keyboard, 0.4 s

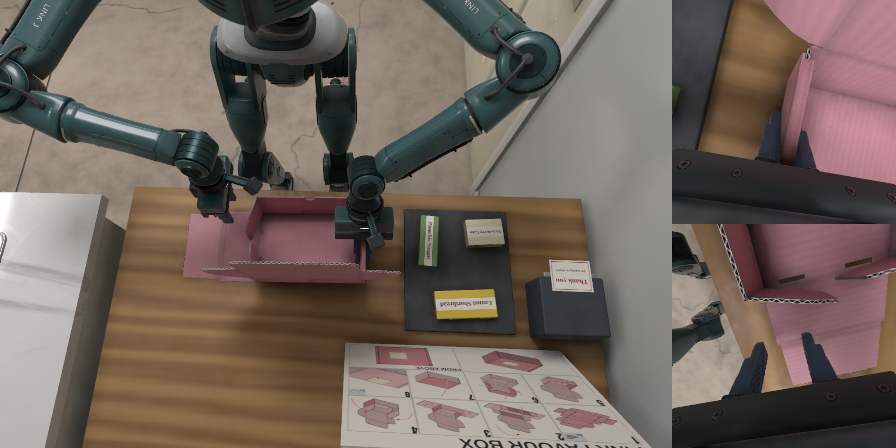R -247 868 332, 1 100 -7, -1 -7 -100, 41. L 33 898 235, -1 90 -44, -100 0 2, 9. Base. Camera 920, -2 95 32, 100 3 0

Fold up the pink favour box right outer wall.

R> d45 f4 s7 i1 z13 L> x9
